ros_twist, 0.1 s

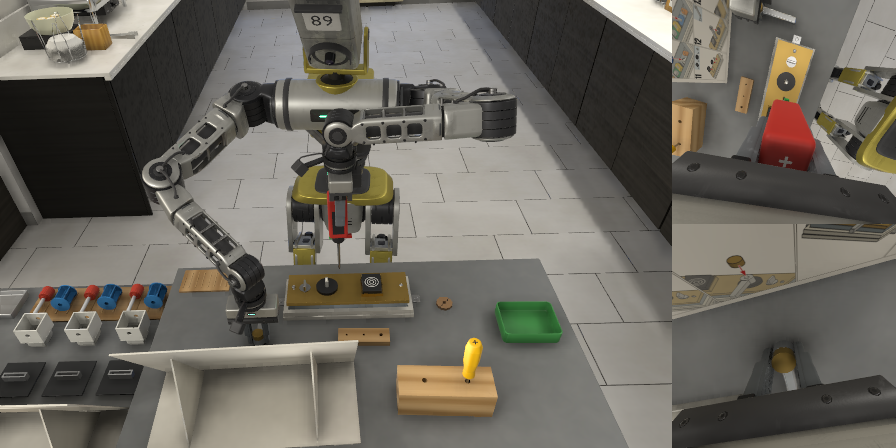R 464 -163 15, 0 0 -100, 11 -99 0, 27. L 325 24 280, 0 -3 -100, -99 -13 0, 42. Base. Camera 1195 113 948, -78 -9 -62, -9 100 -3

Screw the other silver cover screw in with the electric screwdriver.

right_twist: {linear: {x: 0.000, y: 0.000, z: 0.000}, angular: {x: 0.00, y: 0.00, z: 0.00}}
right_gripper: {position: 0.000}
left_twist: {linear: {x: 0.020, y: -0.229, z: -0.004}, angular: {x: -0.03, y: 0.02, z: -0.05}}
left_gripper: {position: 0.001}
cmd_vel: {linear: {x: 0.000, y: 0.000}, angular: {z: 0.00}}
